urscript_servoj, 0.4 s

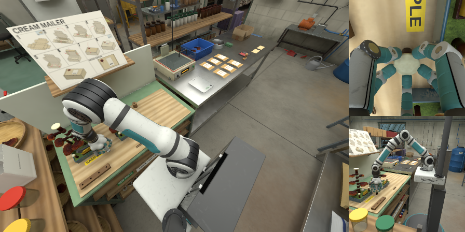R joints -26 43 101 0 36 88, 545 238 62, 0 0 -100, 47 -88 0, 36, tips 0 -26 145, 25 -8 146, 15 21 145, -15 21 145, -24 -8 145. Torso joints 720. Base. Camera -9 134 856, 39 -44 -81, -74 -67 0
servoj([-0.4531, 0.7487, 1.7649, 0.0052, 0.6269, 1.5286])
rq_move(197)
set_thumb([0.000, -0.026, 0.145])
set_index([0.025, -0.008, 0.146])
set_middle([0.015, 0.021, 0.145])
set_ring([-0.015, 0.021, 0.145])
set_little([-0.024, -0.008, 0.145])
set_torso([0.720])
set_base([0.000, 0.000, 0.0000])

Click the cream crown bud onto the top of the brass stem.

servoj([-0.4492, 0.7187, 1.7725, 0.0051, 0.6492, 1.5250])
rq_move(221)
set_thumb([0.000, -0.014, 0.140])
set_index([0.008, -0.003, 0.137])
set_middle([0.005, 0.007, 0.137])
set_ring([-0.004, 0.006, 0.136])
set_little([-0.007, -0.002, 0.137])
set_base([0.000, 0.000, -0.0002])
